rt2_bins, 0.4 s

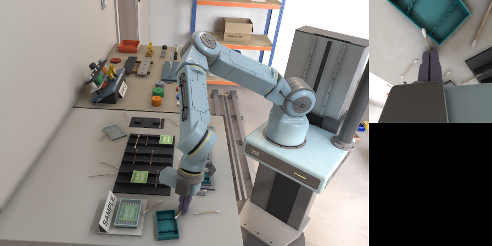R 631 -17 19, 22 5 -97, 22 -98 0, 1. Camera 1060 328 639, -64 -54 -54, -67 74 5

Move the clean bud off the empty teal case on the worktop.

0 124 121 140 121 152 179 255
